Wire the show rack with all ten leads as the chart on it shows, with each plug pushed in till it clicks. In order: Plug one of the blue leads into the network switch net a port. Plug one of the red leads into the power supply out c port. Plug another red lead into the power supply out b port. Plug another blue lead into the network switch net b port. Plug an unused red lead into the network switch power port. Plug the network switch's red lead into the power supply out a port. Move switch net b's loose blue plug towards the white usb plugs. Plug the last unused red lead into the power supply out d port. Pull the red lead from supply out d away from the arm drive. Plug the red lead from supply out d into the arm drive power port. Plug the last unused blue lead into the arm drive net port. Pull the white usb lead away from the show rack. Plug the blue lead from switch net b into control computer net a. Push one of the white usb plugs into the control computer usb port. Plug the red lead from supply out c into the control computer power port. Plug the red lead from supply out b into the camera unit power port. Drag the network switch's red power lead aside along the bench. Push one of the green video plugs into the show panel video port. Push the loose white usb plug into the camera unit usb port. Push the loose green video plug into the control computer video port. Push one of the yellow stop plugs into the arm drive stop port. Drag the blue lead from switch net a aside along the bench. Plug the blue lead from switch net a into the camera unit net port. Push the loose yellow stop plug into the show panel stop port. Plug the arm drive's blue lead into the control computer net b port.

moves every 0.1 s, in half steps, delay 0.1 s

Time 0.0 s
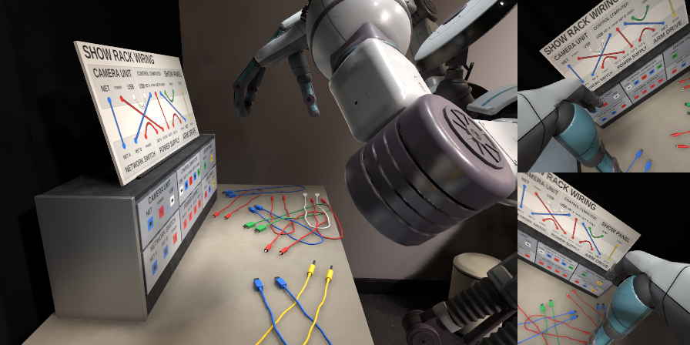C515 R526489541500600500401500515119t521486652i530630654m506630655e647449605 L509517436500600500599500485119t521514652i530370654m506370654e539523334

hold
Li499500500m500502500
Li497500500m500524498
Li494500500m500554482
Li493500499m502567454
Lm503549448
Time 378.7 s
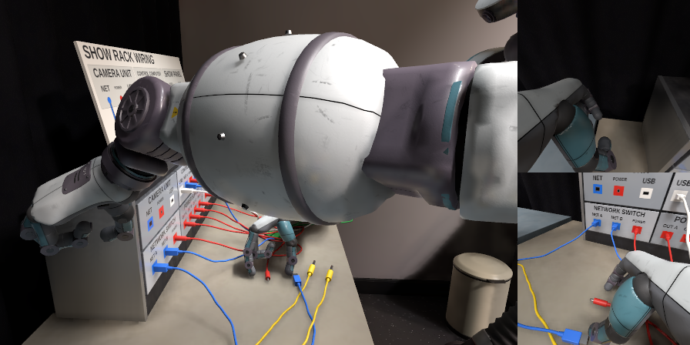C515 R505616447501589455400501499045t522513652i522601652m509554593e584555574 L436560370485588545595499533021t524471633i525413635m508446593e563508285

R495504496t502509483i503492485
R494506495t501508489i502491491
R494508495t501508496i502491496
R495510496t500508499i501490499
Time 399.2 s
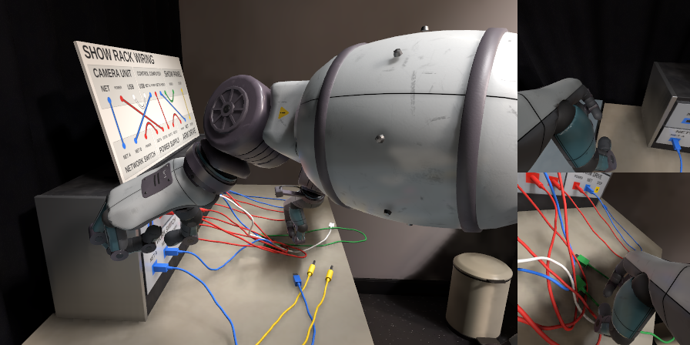C515 R525614483500600500483500599004t524540633i526576635m508554592e578524551 L461560366485588545594499533021t524471633i525413635m508446593e588508282

R502526501t500501500i500501500m500500501e498506496
R500520500i500502501
R500510500
hold
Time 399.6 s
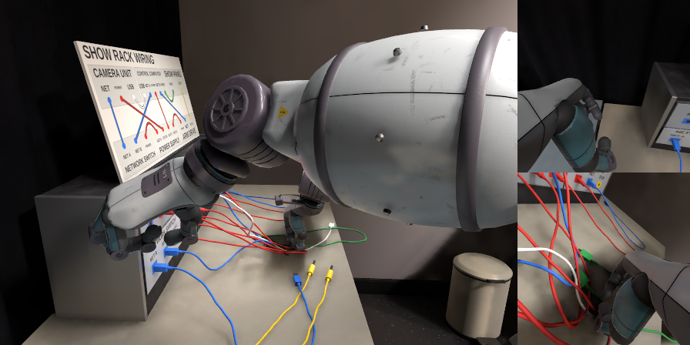C515 R525619483500600500483500599003t525542633i527576635m508554593e578526550 L461560366485588545594499533021t524471633i525413635m508446593e588508282

R500502500
Rt499501501i500498500
Rt499504500i500495500
hold
Rt500504500i501495500
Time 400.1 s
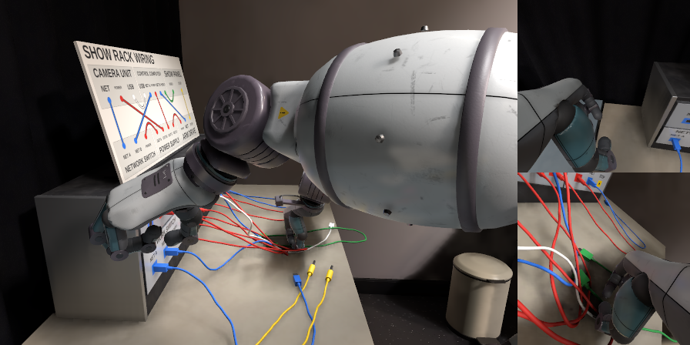C515 R525620483500600499483501599000t524544633i527573636m508554593e578526550 L461560366485588545594499533021t524471633i525413635m508446593e588508282

Rt500503500i501495500
Ri501495500
Rt500503501i500495500
Rt500503500i501495499
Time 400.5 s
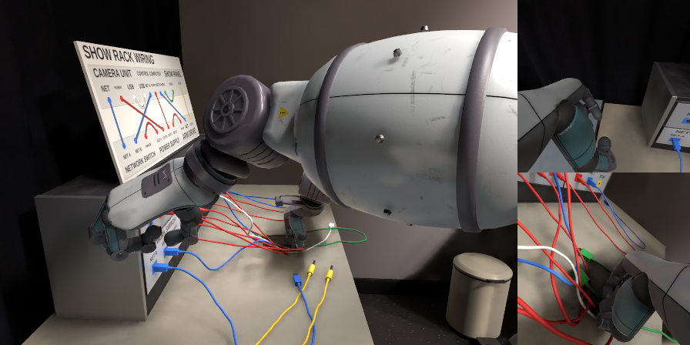C515 R525620483500600500483500599000t524547633i528568636m508554593e578526550 L461560366485588545594499533021t524471633i525413635m508446593e588508282

Rt500504500i501495499
Rt500502499i500498499
Rt500505497i500494496m500500498
Rt501511494i502489493m500499496
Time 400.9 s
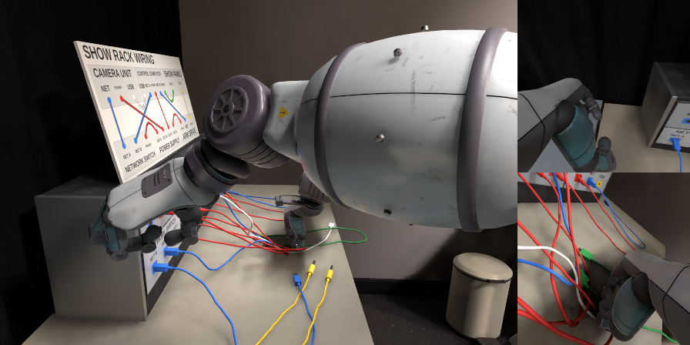C515 R525619483500600500483500599000t524548634i527567636m508554593e578526550 L461560366485588545594499533021t524471633i525413635m508446593e588508282

Rt502515492i503485491
Rm500500496
Rm501500496
Rm501500496
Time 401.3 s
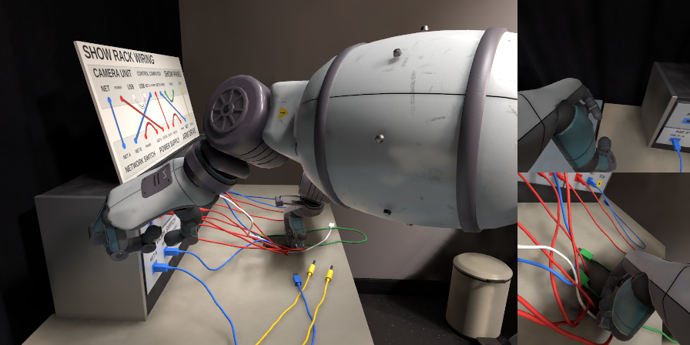C515 R525620483500600500483500599000t525548634i529566636m508554588e578526550 L461560366485588545594499533021t524471633i525413635m508446593e588508282

Rm500500496
Rm500500496
R503496500502500501500m500500496
R507490501m500500496
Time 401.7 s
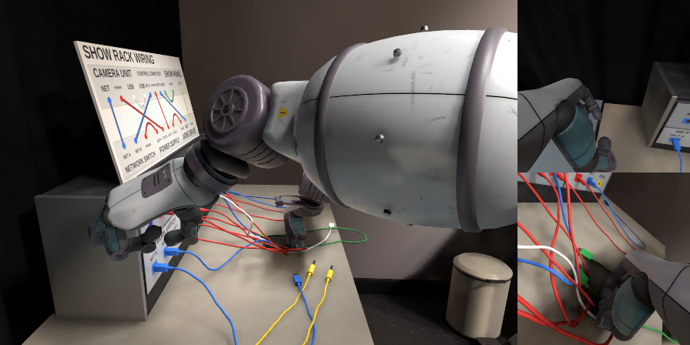C515 R525619483500600500483500599000t525548634i529566636m509554583e578526550 L461560366485588545594499533021t524471633i525413635m508446593e588508282

R516486505m500501497
R524486509
R530488511m500502498
R533494513
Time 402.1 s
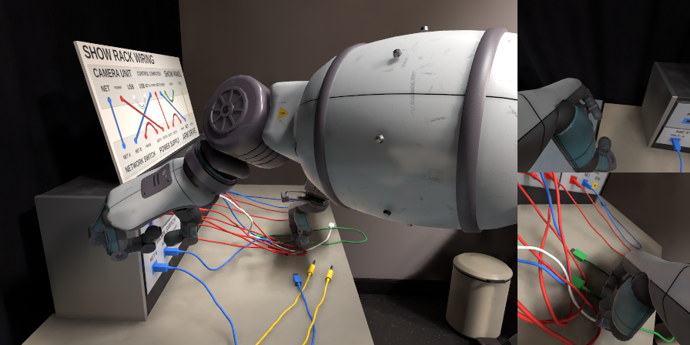C515 R529616485499600500483500599000t525548634i529566636m509555579e580525553 L461560366485588545594499533021t524471633i525413635m508446593e588508282

R534498515
R534500515e515492520
R535502517501500498500
R534504519
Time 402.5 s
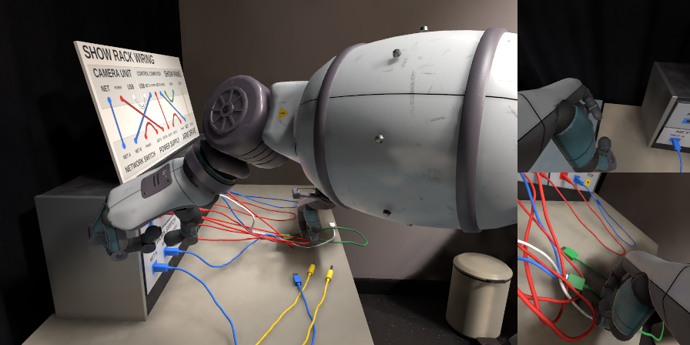C515 R535616488499600500483500599000t525549634i529566636m509556578e583525557 L461560366485588545594499533021t524471633i525413635m508446593e588508282

R531512522
R521514525
R512514520
R506510512
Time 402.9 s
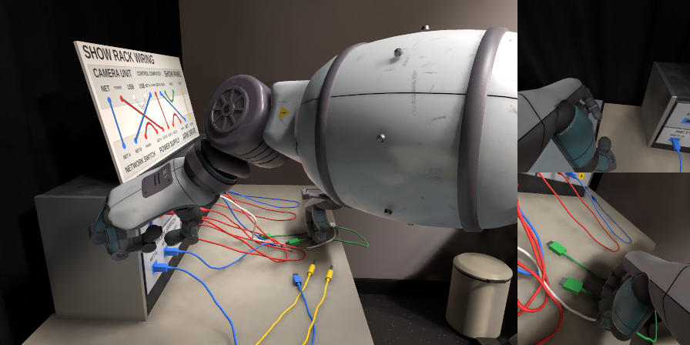C515 R541618492500600501483499599000t525549634i529566636m509556578e587525561 L461560366485588545594499533021t524471633i525413635m508446593e588508282

hold
R500502500
hold
hold
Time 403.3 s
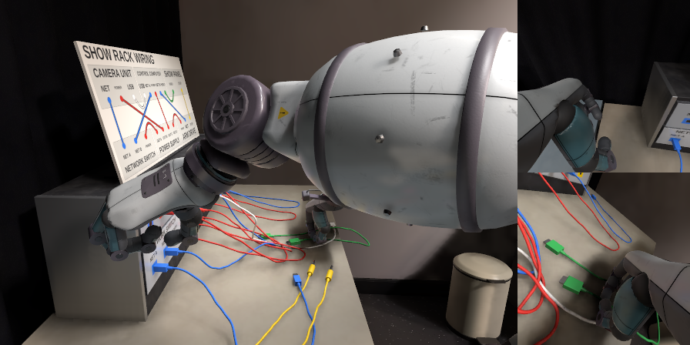C515 R542619493500600501483499599000t525549634i529566636m509556578e588526562 L461560366485588545594499533021t524471633i525413635m508446593e588508282

hold
Rt501509495i501492494m500499503
Rt499499498i499503498m500498509
Rt499492499i498510499m500499509
Rt499491500i498511499m500500508
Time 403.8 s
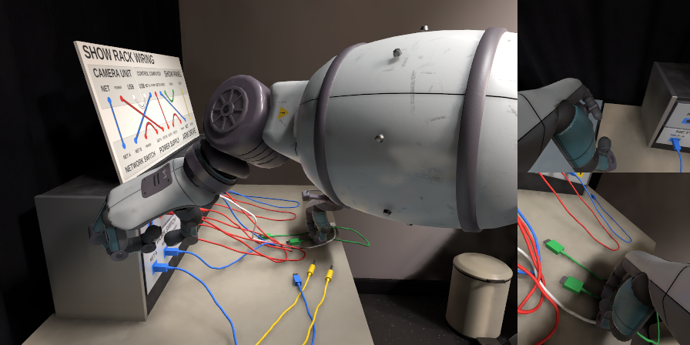C515 R542619493500600501483499599000t524548633i528568635m509554584e588526562 L461560366485588545594499533021t524471633i525413635m508446593e588508282

Rt500492501m500500507
Rm500499504
Rt500499500i500500501m500500503
Rt500499500i500500501
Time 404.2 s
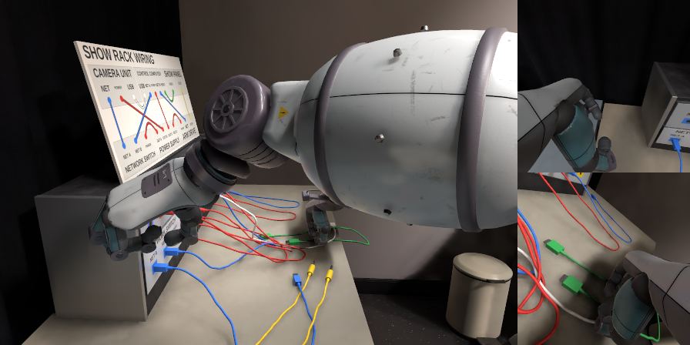C515 R542619493500600501483499599006t524539633i526578635m509554592e588526562 L461560366485588545594499533021t524471633i525413635m508446593e588508282

R500498500t500496500i500504500
R500494500t500493501i499507500
R500484500t500492501i499507500
R496472502t500495500i499505500
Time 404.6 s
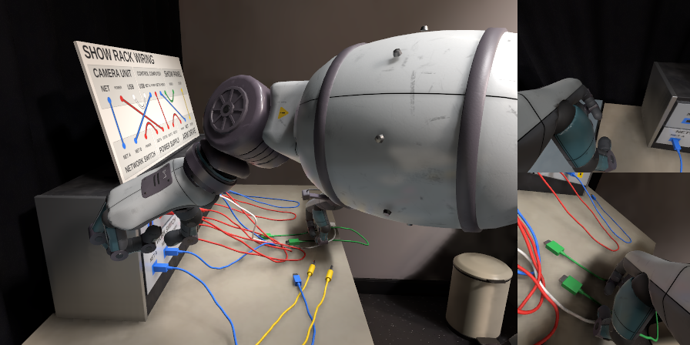C515 R542618493500600501483499599016t524533634i526583636m509554593e588525563 L461560366485588545594499533021t524471633i525413635m508446593e588508282

R475454509e502470507
R451446517499500504500e502462507
R427460524494500526500e516476518
R417484531490500548500e534498532
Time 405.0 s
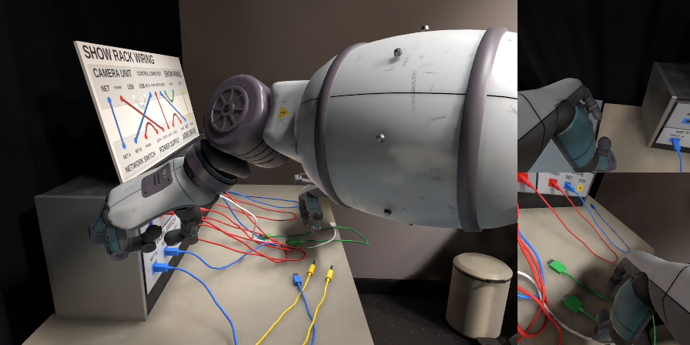C515 R534609496496600500483500599019t524531633i525586635m509554593e588520564 L461560366485588545594499533021t524471633i525413635m508446593e588508282

R425498530489500555500e538512535
R442506525489500553500e535520530
R462506516492500539500e525518520
R475504509496500525500
